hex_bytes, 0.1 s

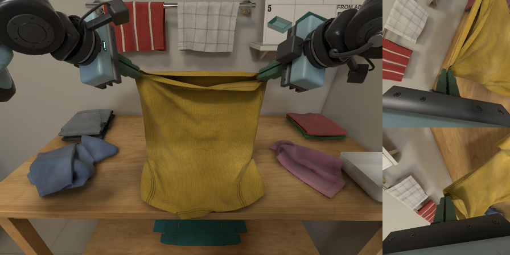R 168 96 415, -32 50 80, -18 80 -57, 2. L -132 92 422, 35 50 79, 17 80 -58, 3. Base. Head 0 30. Camera 429, 0 49 87, 100 0 0

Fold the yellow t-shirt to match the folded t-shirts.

8307DF8A28067F7803FE57CE7DD8A08058077FBFDE800800800800800
